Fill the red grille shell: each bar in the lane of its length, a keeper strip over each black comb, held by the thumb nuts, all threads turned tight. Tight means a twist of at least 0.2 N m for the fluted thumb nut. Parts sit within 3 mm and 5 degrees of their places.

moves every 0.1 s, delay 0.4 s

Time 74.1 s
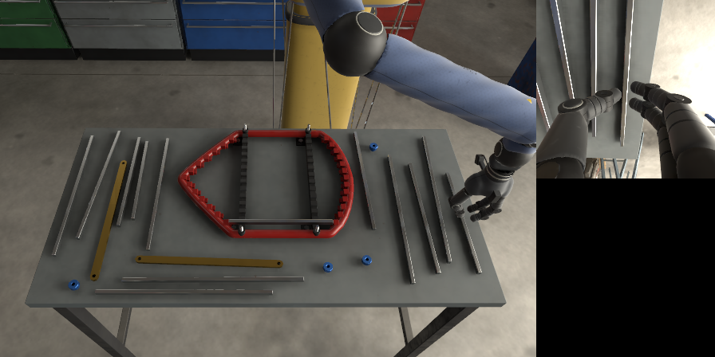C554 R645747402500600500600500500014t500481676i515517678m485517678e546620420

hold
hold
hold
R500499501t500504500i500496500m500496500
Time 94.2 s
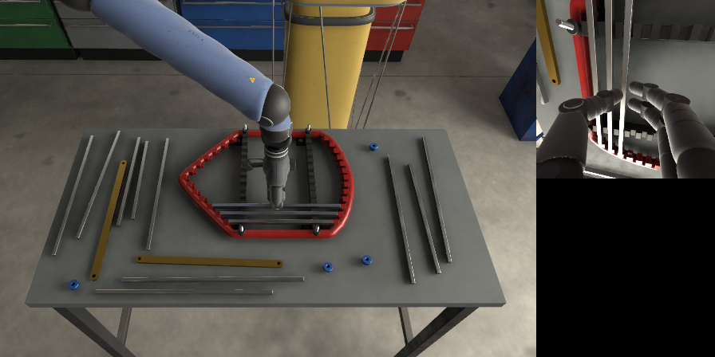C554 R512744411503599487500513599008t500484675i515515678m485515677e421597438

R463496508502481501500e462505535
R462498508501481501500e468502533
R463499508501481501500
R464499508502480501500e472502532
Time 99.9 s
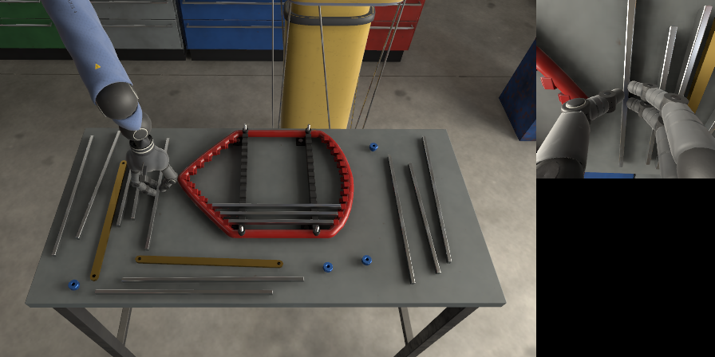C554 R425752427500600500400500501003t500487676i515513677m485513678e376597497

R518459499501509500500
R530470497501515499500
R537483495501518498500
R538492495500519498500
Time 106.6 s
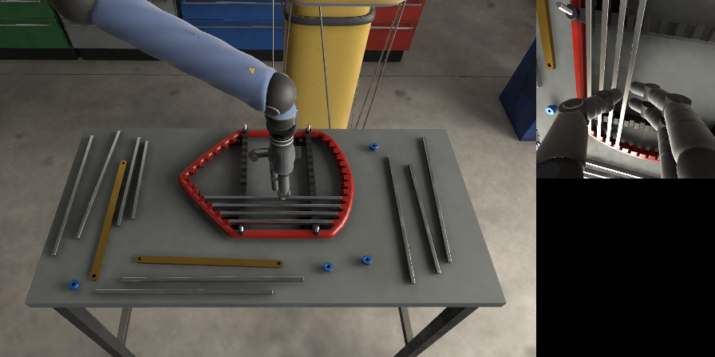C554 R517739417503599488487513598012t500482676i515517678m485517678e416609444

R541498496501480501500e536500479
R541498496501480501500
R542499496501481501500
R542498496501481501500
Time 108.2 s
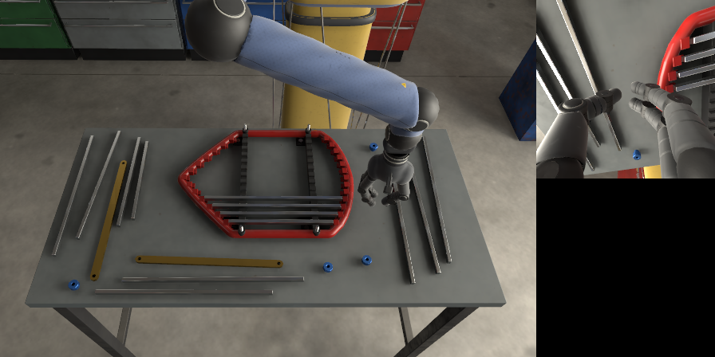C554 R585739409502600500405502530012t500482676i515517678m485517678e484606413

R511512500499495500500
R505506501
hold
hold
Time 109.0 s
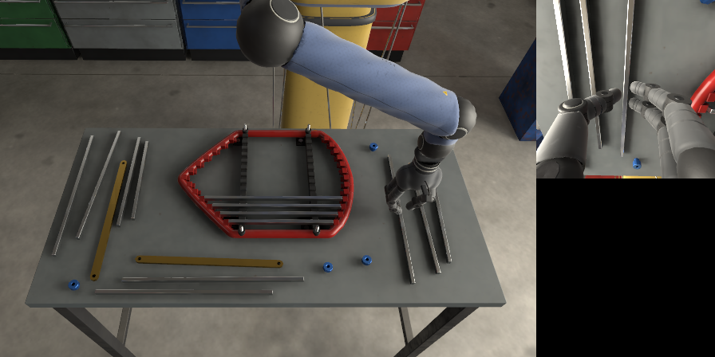C554 R601744407500600500400500504012t500482676i515517678m485517678e506607411

R500500501
hold
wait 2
R501507501t500498500i500502500m500502500
R501515501500499501500
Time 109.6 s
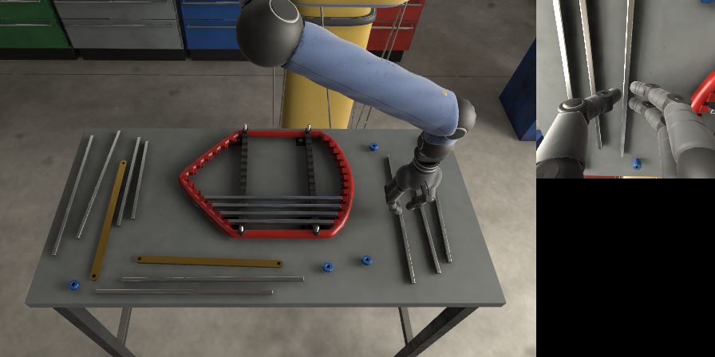C554 R601744407500600500400500504012t500482676i515517678m485517678e506607411

R500517501
R501512500500500500500
R501507500
R501504501
hold
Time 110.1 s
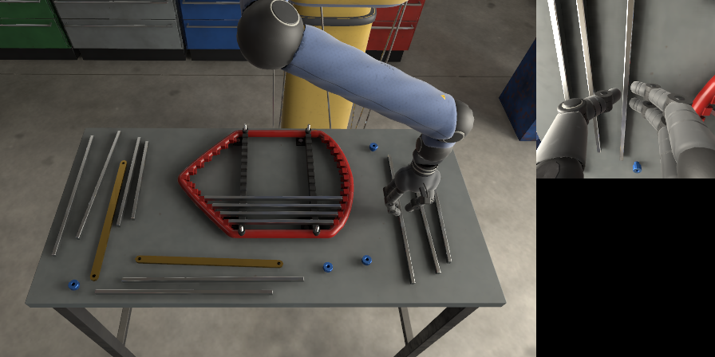C554 R601748407500600500400500503015t500481676i515518678m485518678e507610412

hold
R501499501
hold
Rt500504500i500497500m500496500
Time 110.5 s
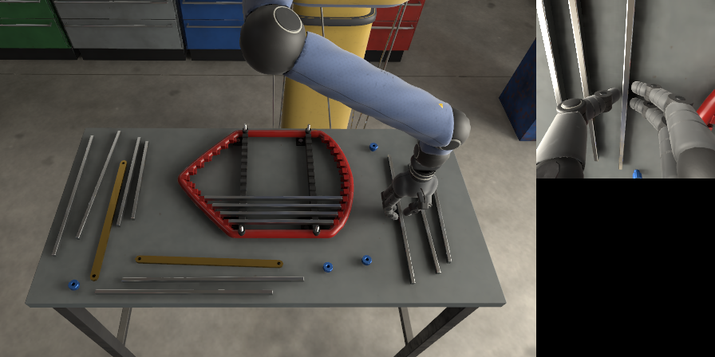C554 R601752407500600500400500503016t500480676i515519678m485519678e507612412

Rt500505500i500496500m500495500
Rm500495500
Rt500499500i500496500m500495500
Rt500499500i500496500m500499500
Ri500496500
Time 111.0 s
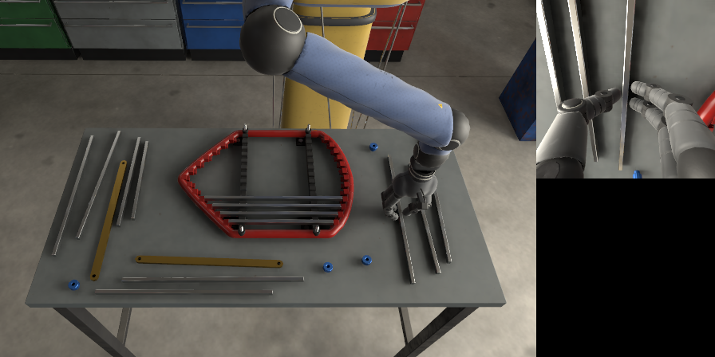C554 R601752407500600500400500503012t500482676i515517678m485517678e507613412

Ri500501500m500498499
Rt500511495i500493497m500490496
Rt500522490i500485493m500482493
Rt500528485i500478490m500477489
Ri500479490
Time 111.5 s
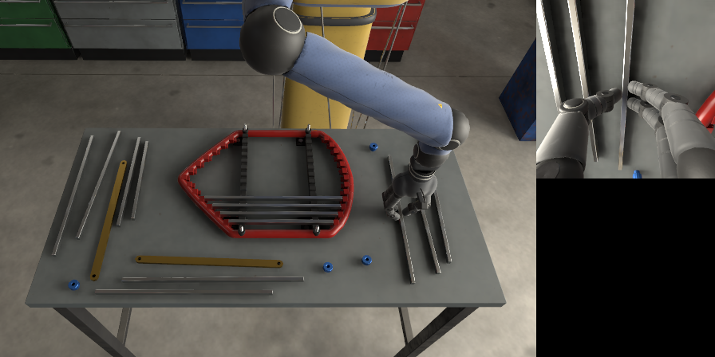C554 R601752407500600500400500503008t500482677i515513678m485514678e507613412

Rt500526486
hold
hold
R501488501
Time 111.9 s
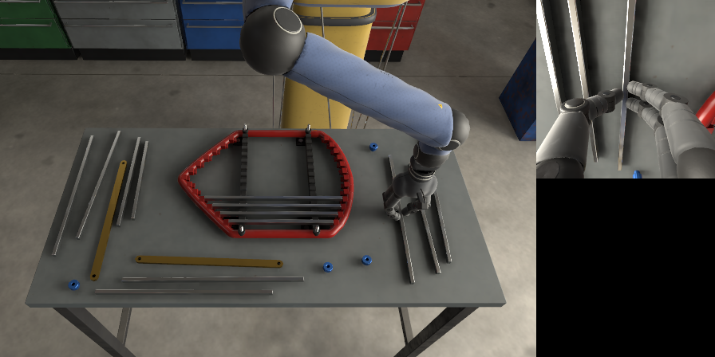C554 R601752407500600500400500503003t500485675i515512677m485511678e507613412

R501476501
R500463501
R495456502500502500500e489471496
R483460504500509499500
R471469506500515499500
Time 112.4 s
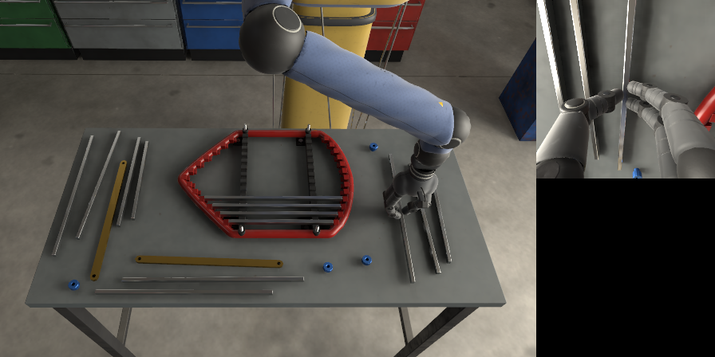C554 R601749407500600500400500503003t500486675i515512677m485511678e507612412

R462483508501518499500
R461492508501519498500
R460498508500519499500
R461499508500519499500
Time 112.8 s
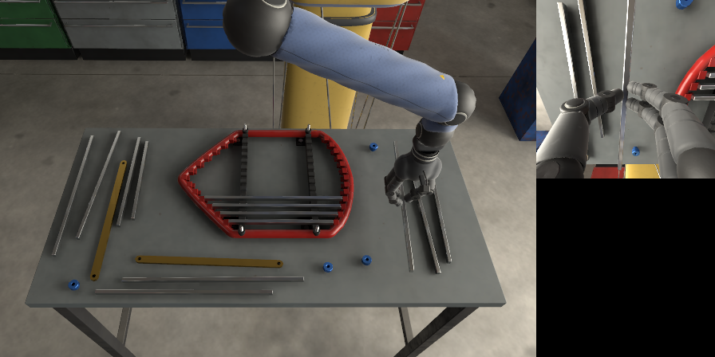C554 R596734408501600500401501512003t500486675i515512677m485511678e500601411

R462499509500519499500
R462499509500519499500e456503512
R462498509499519499500e456500513
R461499509499519499500
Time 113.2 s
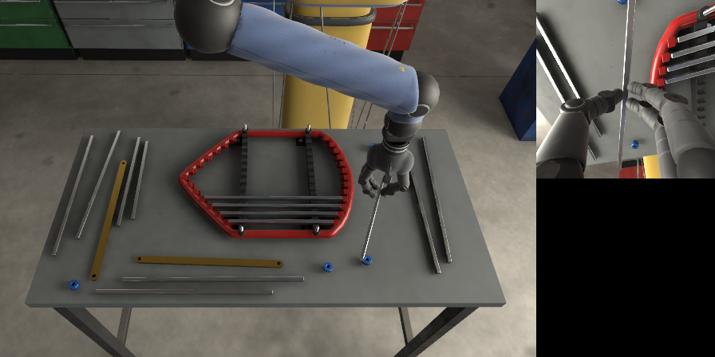C554 R579731411503600499408503538003t500486675i515512677m485512678e480601413

R461500509499518499500
R461499508499518499500
R461498508499519499500
R461498508499519499500
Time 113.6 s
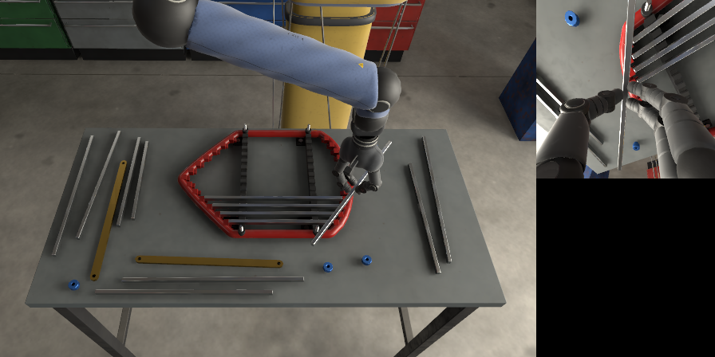C554 R563730414505600497422506562003t500486675i515512677m485511678e462602418

R462498508499519499500e460500522
R462499508499519499500e461499523
R462499509498519500500e463499523
R461499509498519500500e464500525
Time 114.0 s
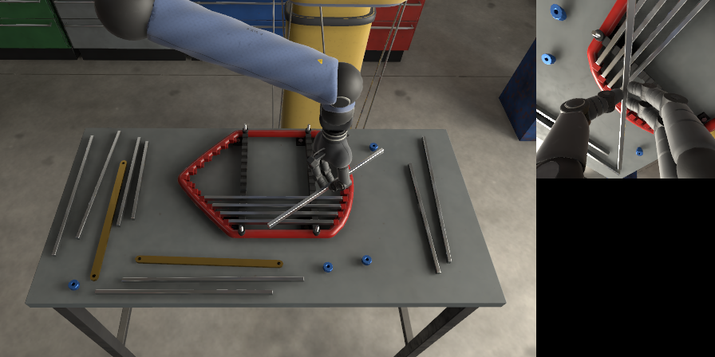C554 R546731417506600494442508581003t500486675i515512677m485511678e444603425

R462499509499519500500e463500526
R462501509499518500500e466502527
R464507508498517500500e470504526
R468513507498516500500
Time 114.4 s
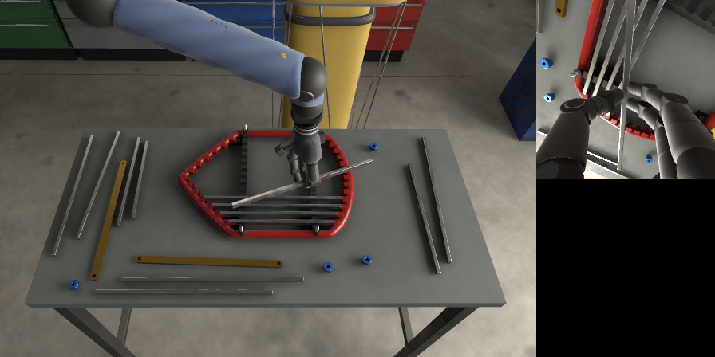C554 R529731420505599490467511594003t500486675i515512677m485511678e428603434

R480519505499511500500
R491520503500505501500
R498513502500502501500
hold
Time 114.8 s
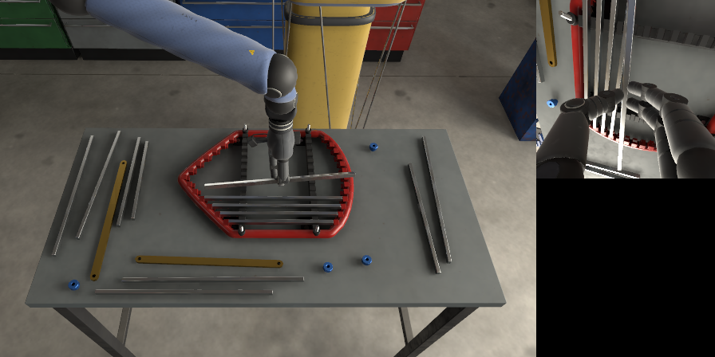C554 R513733423502599487493514599003t500486675i515512677m485511678e414604445

R501498501
hold
R501499501
R501504501500499500500t500525488i500478490m500477489
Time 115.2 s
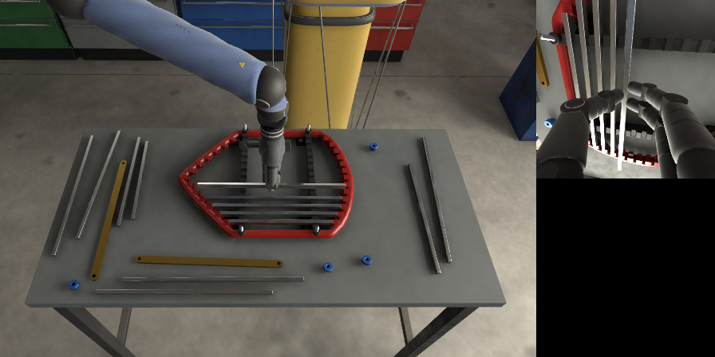C554 R508740424501599486501514599003t500486675i515512677m485511678e411609449

R501508502500498500500
R501509502
R501507501
R501505501
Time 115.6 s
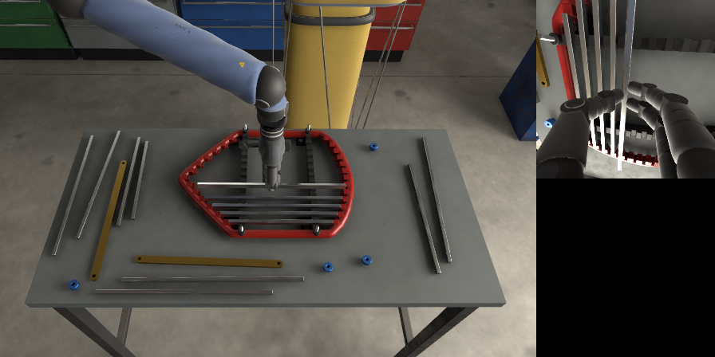C554 R508740424501599486500514599003t500486675i515512677m485511678e411609449

R500502501
R499500501
hold
R500498501
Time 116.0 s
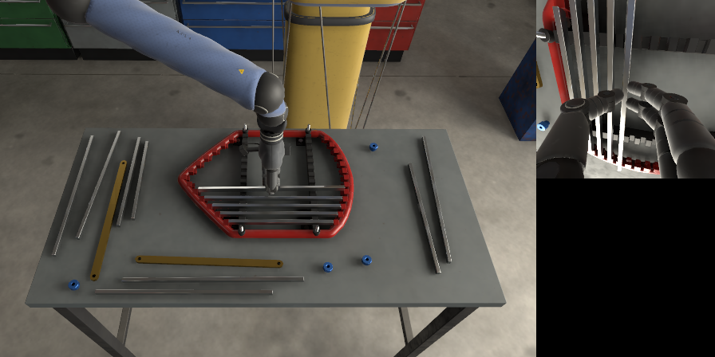C554 R508745424501599486499514599003t500485676i515511677m485511678e411611449

hold
hold
hold
Rt500513494i500489495m500488495
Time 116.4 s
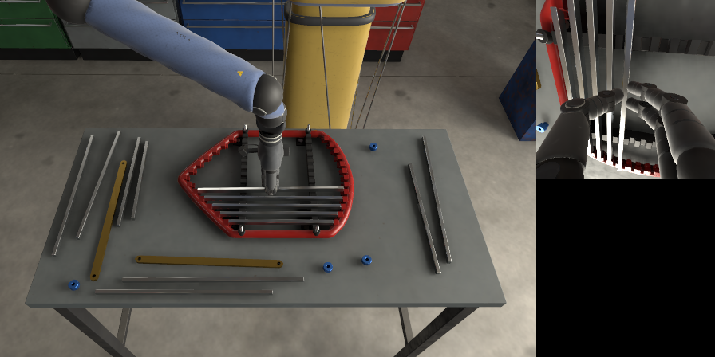C554 R508746424501599486499514599003t500485676i515511677m485511678e410612450

Rt500501500i500499500m500499500
Rt500499500i500501500m500501500
Rt500498500i500502500m500502500
R501499501
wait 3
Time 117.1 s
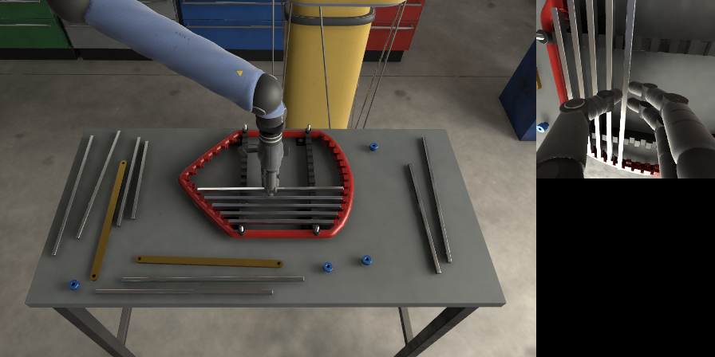C554 R508745424501599486499514599007t500483676i515514678m485513678e410612450

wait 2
R501497502
R501496502
R501493502
R501490501t500501500i500502500m500503500
R508487501500497500500t500500501e501492497
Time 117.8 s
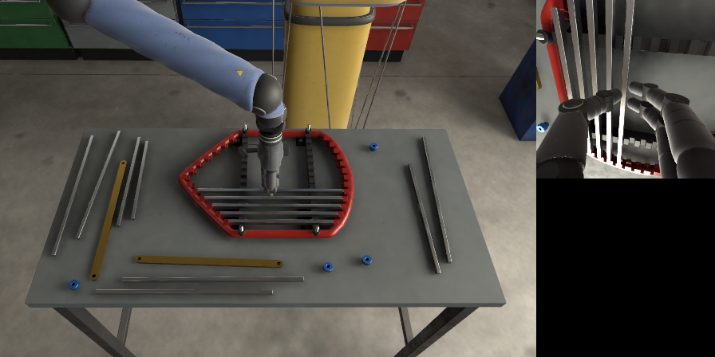C554 R508745424501599486499514599008t500483676i515514678m485514678e410612450

R522486501500493500500i500502500e512492487
R537489501501488500500t500499500
R548493501502484501500
R554496500502482501500
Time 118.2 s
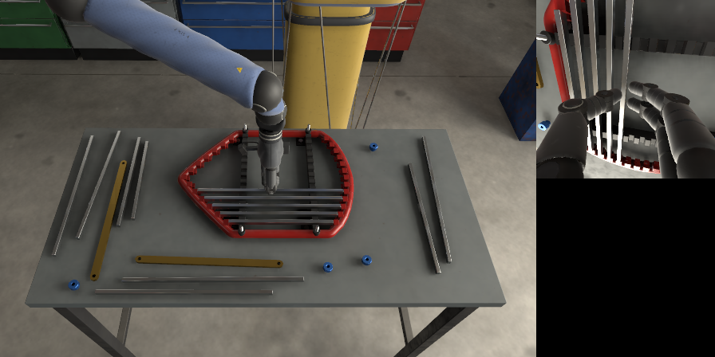C554 R508743424501599486499514599009t500483676i515514678m485514678e410611450

R556498500502481501500e546503468
R555499501502481501500e546502470
R555498501501481501500e547503473
R555498501501482501500e548503475
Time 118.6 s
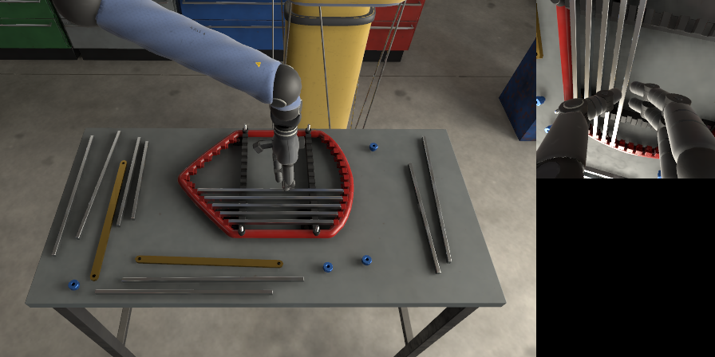C554 R521739424503599488483513598012t500482676i515516678m485517678e420609441

R555499501501482501500e550503477
R555499501501481501500e552502479
R556498501501481501500
R556498501501481501500
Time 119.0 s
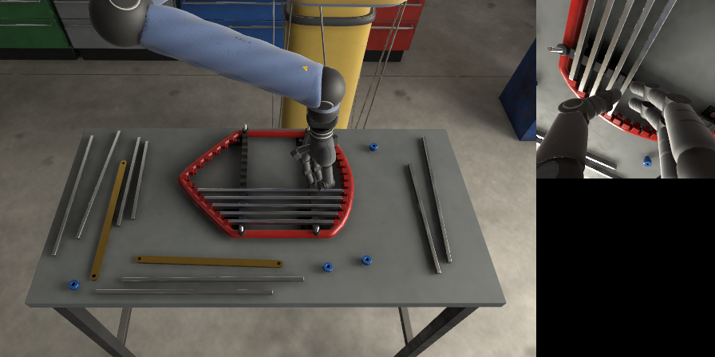C554 R544739424505600492457510590012t500482676i515516678m485517678e441610428

R555499501501481501500
R555499501501482501500
R555499501501482501500e556497490
R555499501501481502500e558495492
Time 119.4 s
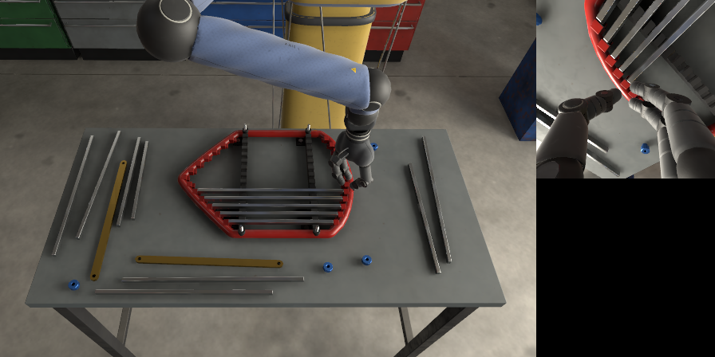C554 R567739424505600495434507574012t500482676i515516678m485517678e464611418

R555498501500481502500
R555498501500481501500
R555499501500482501500
R553501501500482501500
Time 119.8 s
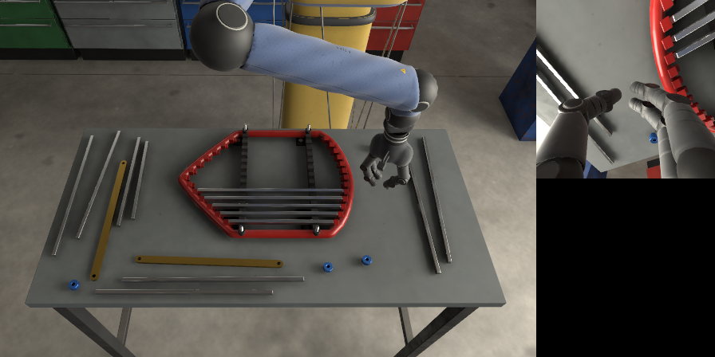C554 R590739424504600498416504554012t500482676i515516678m485517678e488611413

R551503501499483502500
R541507501499486501500
R528512502500491500500
R513512501500496500500
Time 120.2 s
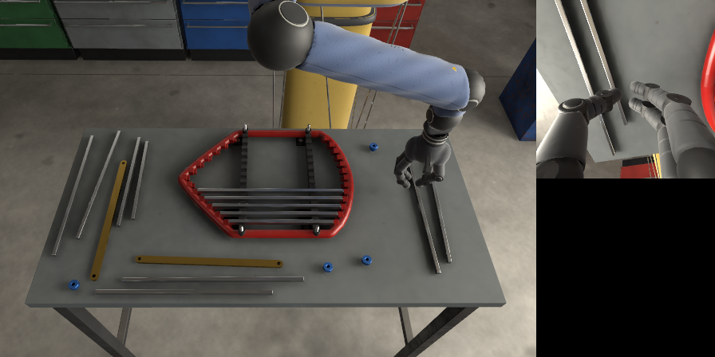C554 R613739425502600500404502529012t500482676i515516678m485517678e513610412

hold
hold
R500499501499500499500
hold
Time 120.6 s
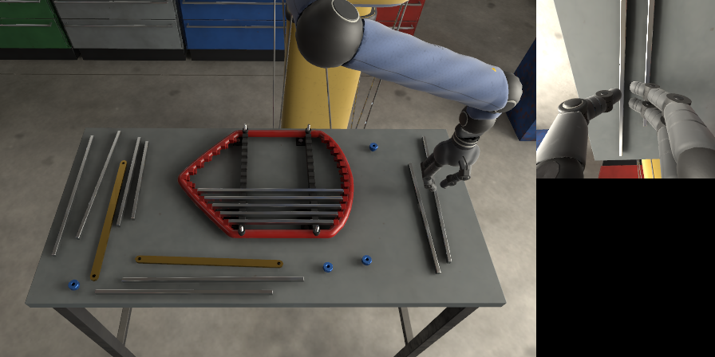C554 R630743425500600501400500509012t500482676i515516678m485517678e533611415

hold
R500507501t500498500i500502500m500502500
R499515500
R500517501
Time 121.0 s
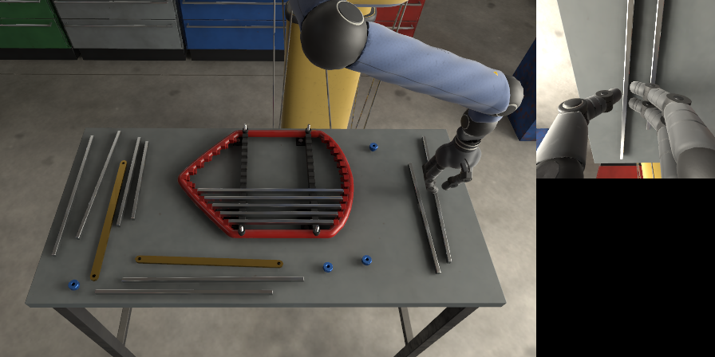C554 R631744425500600500400500508012t500482676i515516678m485517678e534612415

R501512501499499500500
R500508502
R500505501
hold
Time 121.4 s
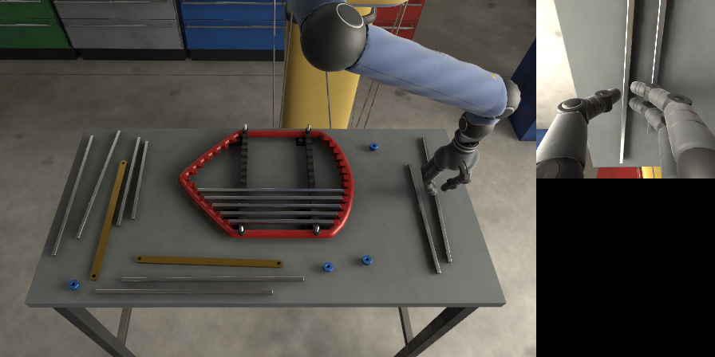C554 R631748425500600500400500508015t500480676i515518678m485518678e534614416

hold
hold
hold
hold
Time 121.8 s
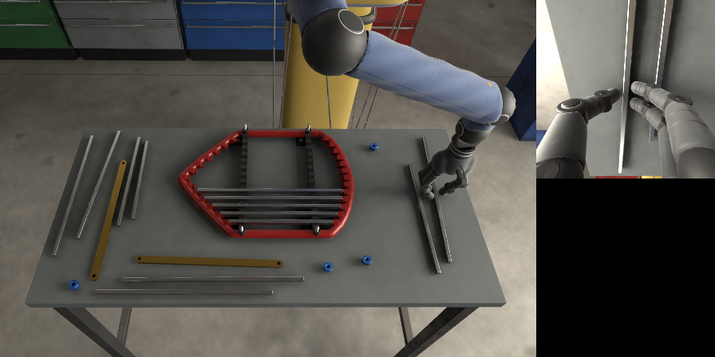C554 R631752425500600499400500507016t500480676i515518678m485518678e535617416

hold
R499499501
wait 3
Rt500505500i500496500m500495500
hold
Rt500505500i500496500m500495500
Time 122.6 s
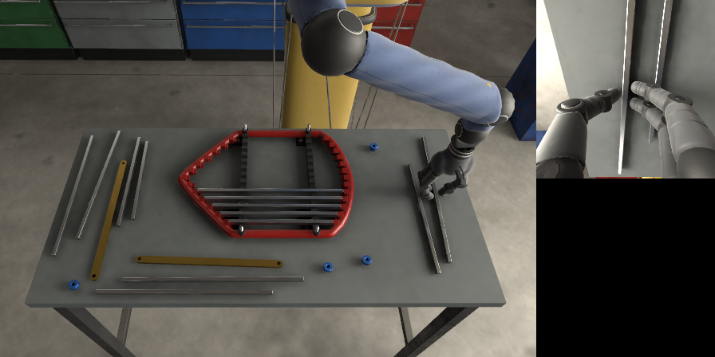C554 R631752425500600499400500507016t500480676i515518678m485518678e535617416

Rt500499500i500496500m500495500
Ri500495500m500499500
Rt500506498i500497499m500496498
Rt500519492i500490495m500488494
Rt500528486i500483491m500481491
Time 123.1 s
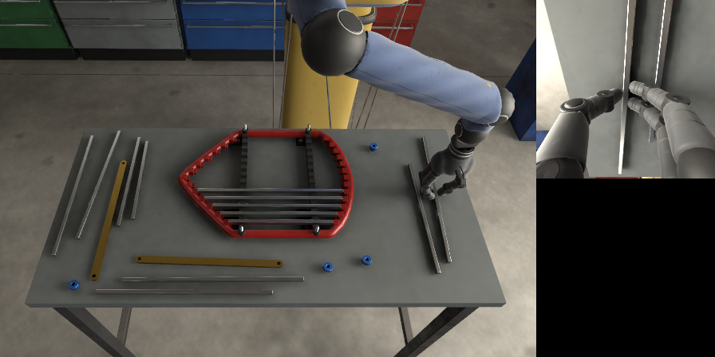C554 R631752425500600499400500507008t500484677i515515678m485514678e535617416

Rt500528485i500480490m500479490
Rm500478490
Ri500479490
hold
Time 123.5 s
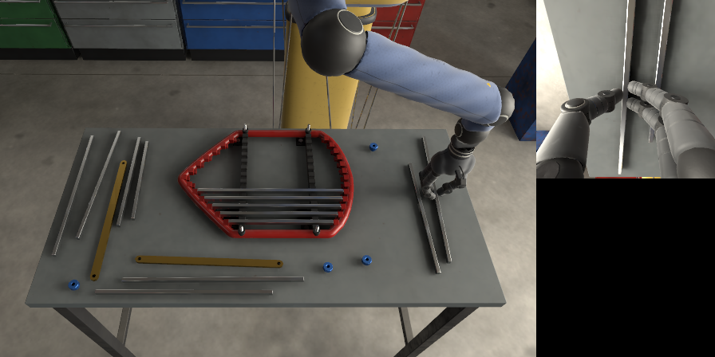C554 R631752425500600499400500507004t500485676i515513678m485512678e535617416

hold
R501488501
R500476501
R499463501500501500500
R495457502500502500500
R479460502500507499500
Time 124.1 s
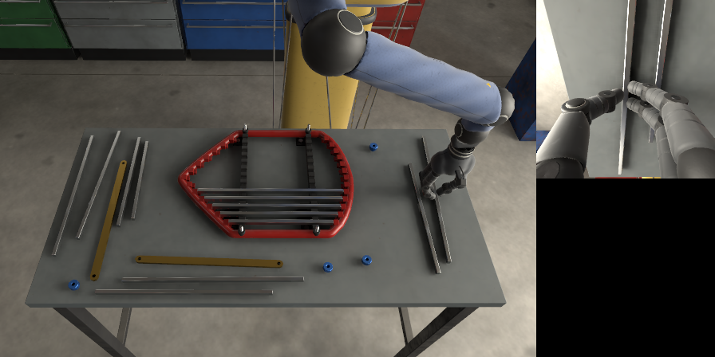C554 R631752425500600499400500507003t500486676i515512677m485512678e535617416

R462470502501513499500
R450482503501517499500
R446491503500519498500e442498496
R445497504500519498500
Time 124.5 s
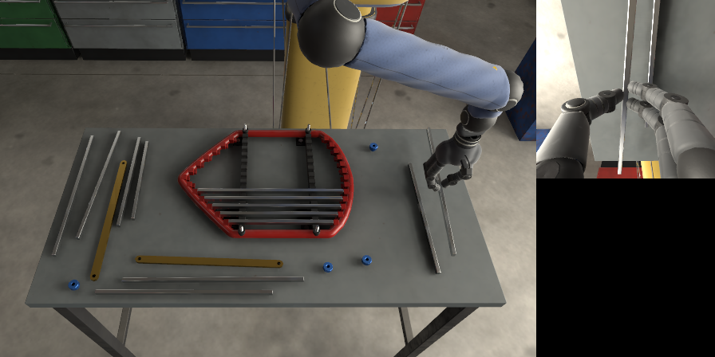C554 R630739425500600499400500508003t500486676i515512677m485512678e532609414

R446499504500519499500
R447499504500519499500
R447499504500519499500
R446499504500519499500
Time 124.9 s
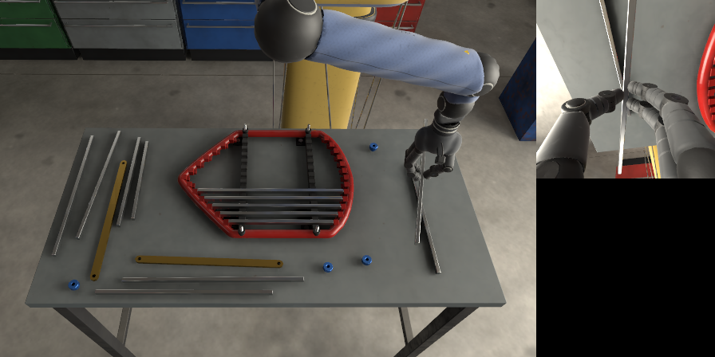C554 R611731425503600498405503530003t500486676i515512677m485512678e510605411

R446500504500518499500e443500512
R447499503500518499500
R448499504499519499500
R448499504499519499500
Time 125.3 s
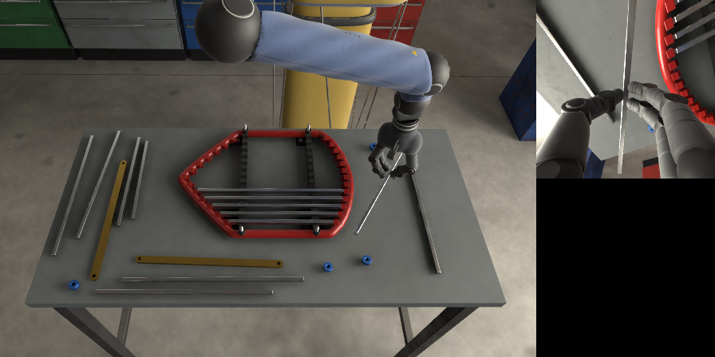C554 R588730426505600497417506555003t500486676i515512677m485512678e485606413

R447499504499519500500
R447498503499519500500e446497524
R447498504499518499500e446496528
R447498504499518499500e446496531
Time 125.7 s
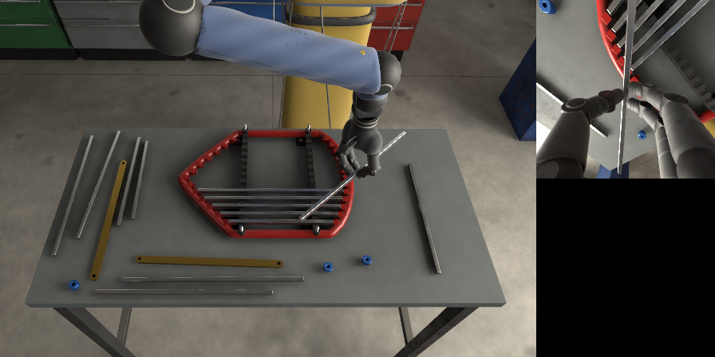C554 R565731427506600494435508576003t500486676i515512677m485512678e461606419

R447499504498519500500e448497532
R447500504498519500500e452496534
R448502504499518500500
R452507503499517500500
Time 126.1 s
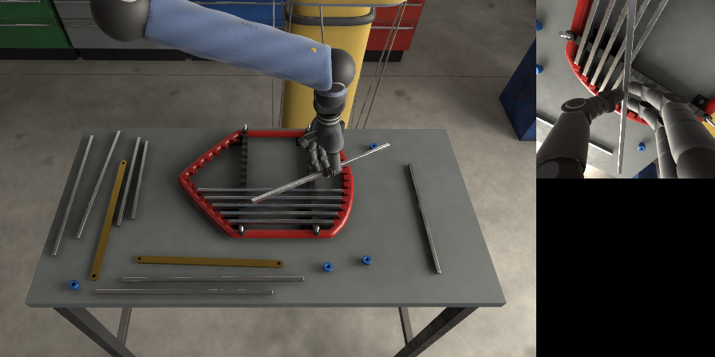C554 R542731429505599491459510590003t500486676i515512677m485512678e438606429

R458514503499515500500
R473519502499510501500
R488520502499505501500
R498512501
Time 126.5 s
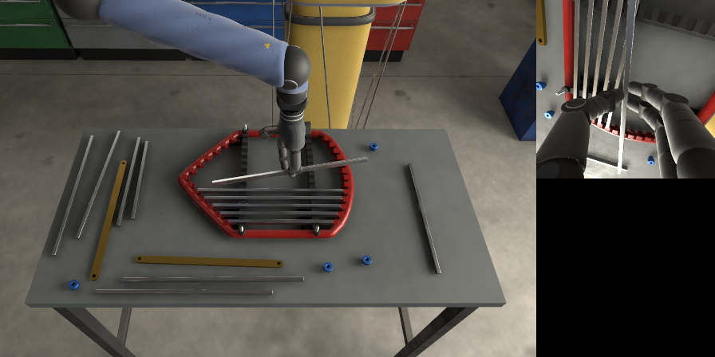C554 R519731430503599488485513598003t500486676i515512677m485512678e417604443

hold
hold
hold
hold
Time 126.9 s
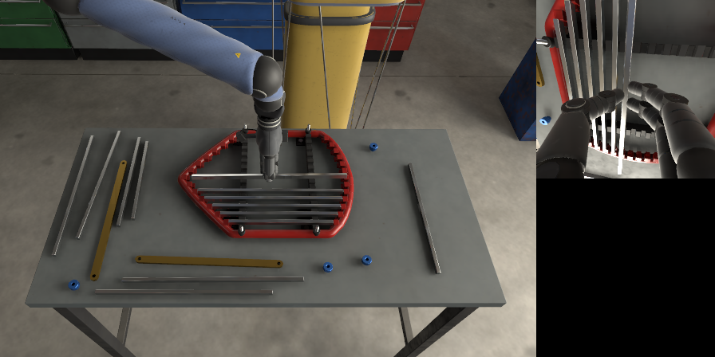C554 R506739430501599486500514599003t500486676i515512677m485512678e408609452

hold
hold
R503498501
hold
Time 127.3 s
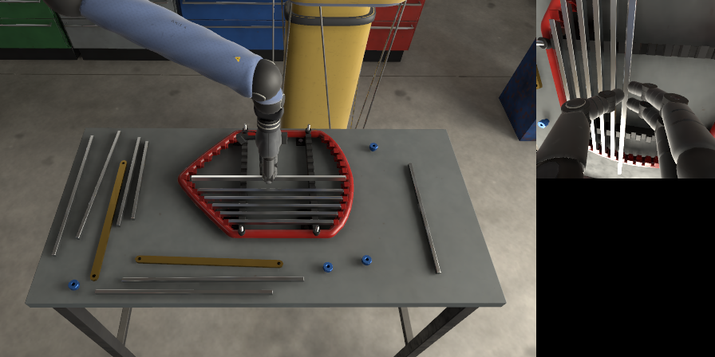C554 R506740430501599486500514599003t500486676i515512677m485512678e407609452

hold
hold
R501504501
R501509501500499500500e500503501
